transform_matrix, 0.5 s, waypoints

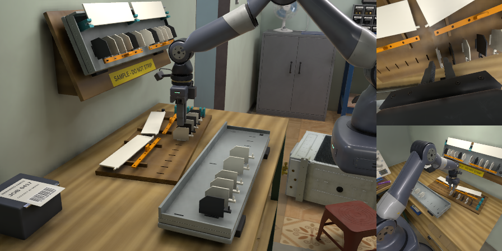R 638 64 84, -1 0 -100, 11 -99 0, 23. Base. Camera 265 1096 467, 30 -89 -34, -94 -33 2
matrix: 0.994 0.111 -0.007 0.638 0.111 -0.994 -0.003 0.064 -0.007 0.002 -1.000 0.084; gripper: 0.023
base: 0.000 0.000 0.000

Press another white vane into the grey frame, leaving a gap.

matrix: 0.993 0.114 -0.008 0.637 0.114 -0.993 -0.003 0.064 -0.008 0.002 -1.000 0.043
